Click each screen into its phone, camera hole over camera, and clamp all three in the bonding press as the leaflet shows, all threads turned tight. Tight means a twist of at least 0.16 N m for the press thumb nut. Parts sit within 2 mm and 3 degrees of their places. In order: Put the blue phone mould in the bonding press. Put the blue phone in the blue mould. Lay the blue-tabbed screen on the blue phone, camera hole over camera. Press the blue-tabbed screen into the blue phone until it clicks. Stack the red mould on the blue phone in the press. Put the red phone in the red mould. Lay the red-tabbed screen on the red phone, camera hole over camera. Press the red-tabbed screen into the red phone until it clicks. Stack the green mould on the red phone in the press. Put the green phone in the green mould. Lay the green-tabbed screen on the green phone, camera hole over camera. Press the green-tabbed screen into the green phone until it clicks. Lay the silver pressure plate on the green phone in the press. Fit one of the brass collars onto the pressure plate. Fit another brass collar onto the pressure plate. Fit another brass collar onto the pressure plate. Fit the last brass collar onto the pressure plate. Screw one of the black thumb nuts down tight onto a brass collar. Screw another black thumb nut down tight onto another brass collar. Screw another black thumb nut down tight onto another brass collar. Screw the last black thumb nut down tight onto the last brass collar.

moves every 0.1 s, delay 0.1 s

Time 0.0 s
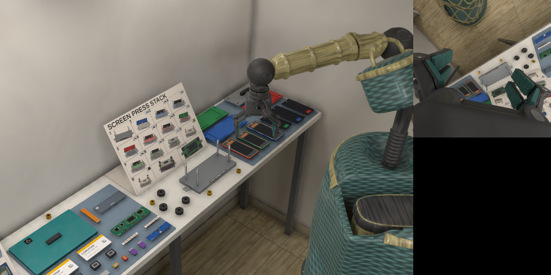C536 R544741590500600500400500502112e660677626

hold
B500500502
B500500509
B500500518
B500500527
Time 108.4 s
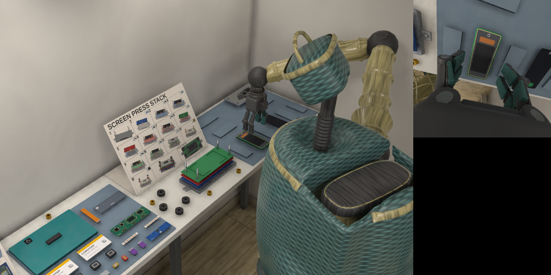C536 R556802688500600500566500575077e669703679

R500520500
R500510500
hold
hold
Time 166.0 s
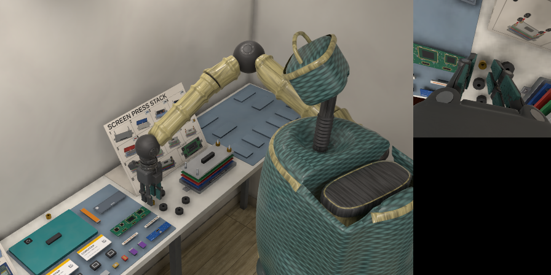C536 R453815591500600500565500576033e542701651

R501510500
R500506500
R500503500
hold
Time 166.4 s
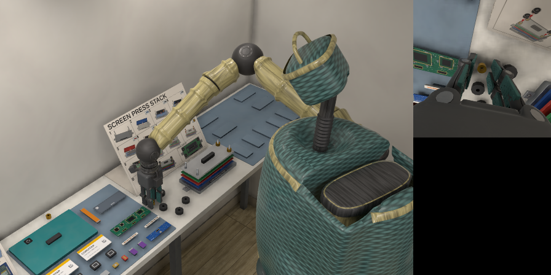C536 R453819591500600500565500576033e541703651

R500500499500500500475
hold
hold
hold
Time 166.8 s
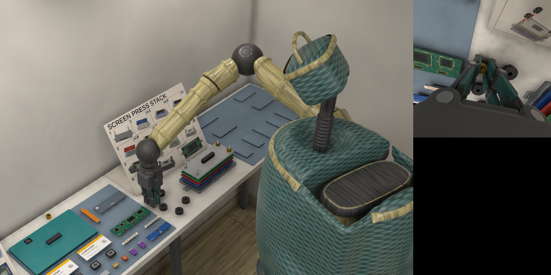C536 R453819591500600500565500576014e541703651

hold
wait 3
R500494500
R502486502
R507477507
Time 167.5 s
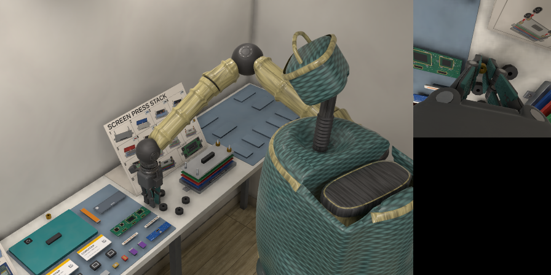C536 R453818591500600500565500576014e541703651

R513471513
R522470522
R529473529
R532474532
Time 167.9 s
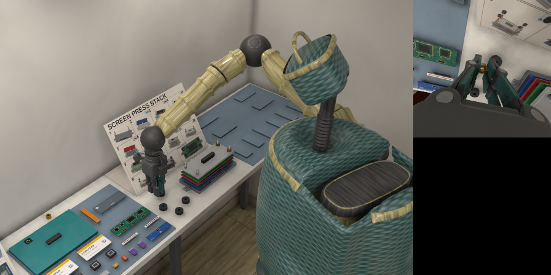C536 R461805598499600500565500576015e554693658

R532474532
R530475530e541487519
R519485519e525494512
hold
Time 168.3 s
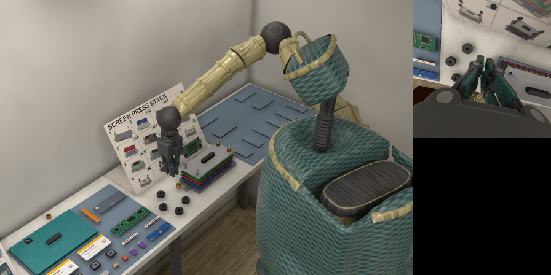C536 R472796610499600500565501576006e568688665

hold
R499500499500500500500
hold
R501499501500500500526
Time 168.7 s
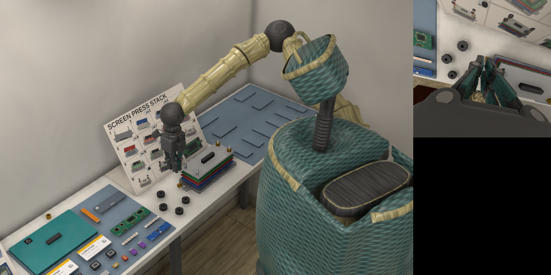C536 R474794612499600500565501576006e571687666

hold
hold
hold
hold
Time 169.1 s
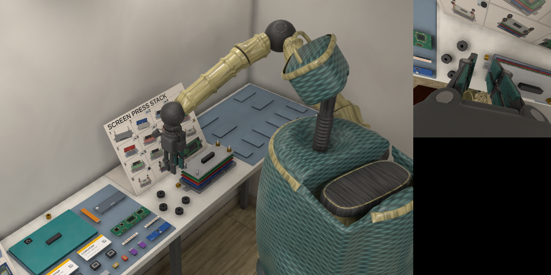C536 R474794612500600500565500576032e571687666

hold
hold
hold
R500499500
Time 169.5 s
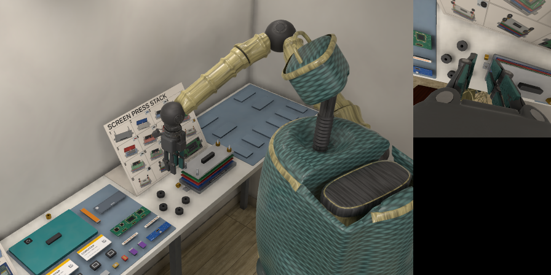C536 R474794612500600500565500576032e571687666

R500495500500498500500
R500491499500496500500
R500491499500489500500
R500494500500482500500
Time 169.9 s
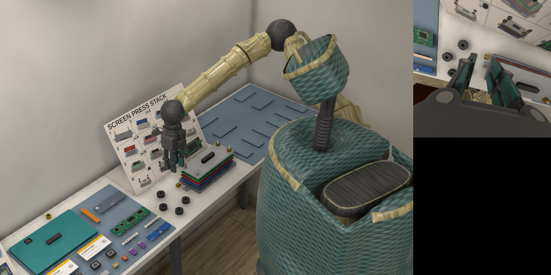C536 R474791612499600500559500581032e572687666

R500499500500474500500
R499502500500467500500
R499505500500462500500
R499507500500459500500
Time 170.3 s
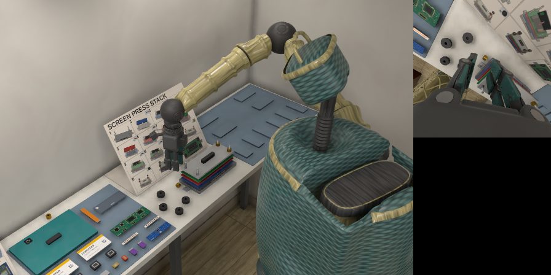C536 R474791612499600500523500597032e572690668

R500507500500457500500
R500507500500457500500
R499507500500459500500
R499508501500462500500
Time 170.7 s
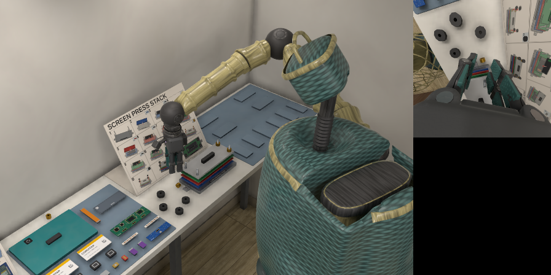C536 R474794612500600500460500592032e572698671

R500509500500469500500
R500511500501476500500
R500517500501483500500
R499523500500490500500
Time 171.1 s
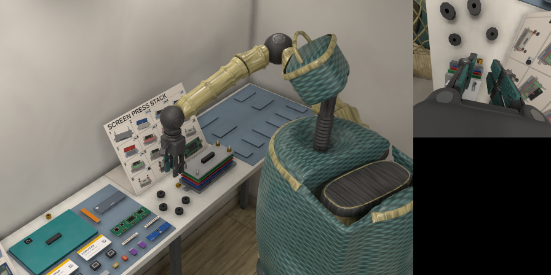C536 R473800612500600500424500564032e571705673

R500528500500495500500e495520503
R500527500
R500518500
R500509499
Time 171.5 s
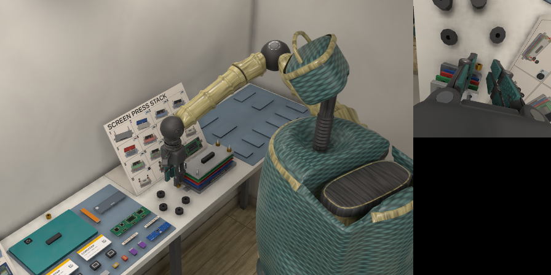C536 R473810612500600500421500561032e569711674

hold
R500501500
hold
hold
hold
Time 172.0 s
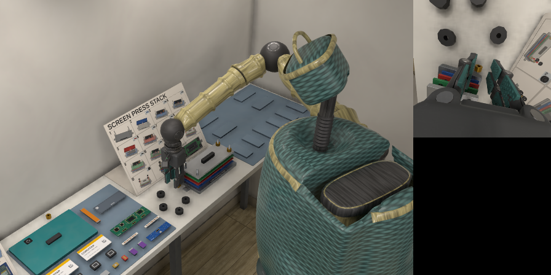C536 R473812612500600500421500561032e569712674

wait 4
R501503499
R501506499
R501510499
R500511499
R500510499
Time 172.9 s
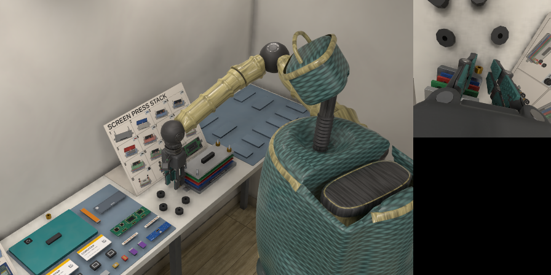C536 R474814612500600500421500561032e568713674

R500508500
R499505502
R497502503
R496501503
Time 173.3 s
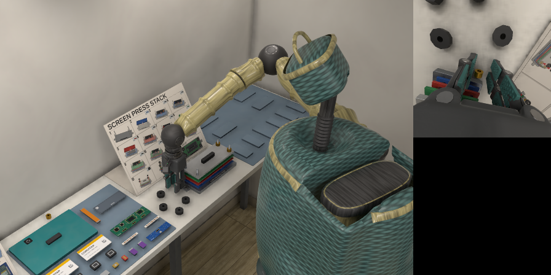C536 R473818612500600500421500561032e567716674

R496501502
R498502502
R499503501
hold
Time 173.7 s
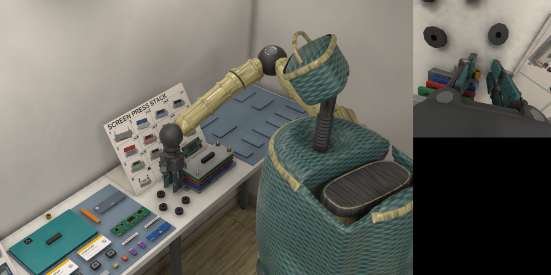C536 R472819614500600500421500561032e567716674

R500501500
R500501500500500500477
hold
hold
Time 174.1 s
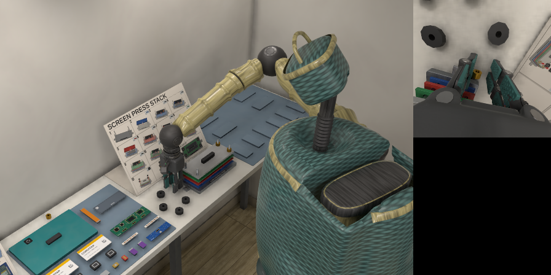C536 R472819614500600500421500561029e566717674

hold
hold
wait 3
R499494499
R499488499500501500500
